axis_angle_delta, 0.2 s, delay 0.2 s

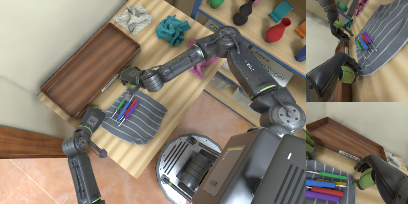R 556 -88 51, 4 17 -98, 98 -20 1, 28, tips 15 25 124, 21 68 126, 4 68 125, -12 69 122, -28 71 109. L 579 102 22, 31 -7 -95, -6 99 -9, 0, tips 16 -42 123, 22 -55 125, 4 -54 125, -13 -50 122, -28 -52 110. Base. Camera 295 96 933, 14 -21 -97, -81 -59 1

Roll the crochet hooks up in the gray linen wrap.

right position: 0.0 0.0 -2.7; rotation: -0.13 0.26 -0.96 0.9; gripper: 2.8; thumb: -0.1 -0.1 0.0; index: 0.0 0.0 0.0; middle: 0.0 0.1 0.0; ring: 0.0 0.0 0.0; little: 0.0 0.0 0.0
left position: 0.0 0.0 0.0; gripper: 0.0; thumb: 0.0 -0.8 -0.3; index: -0.1 0.7 -0.3; middle: 0.0 0.3 -0.1; ring: 0.0 0.0 0.0; little: 0.0 0.0 0.0
base: 0.0 0.0 0.0
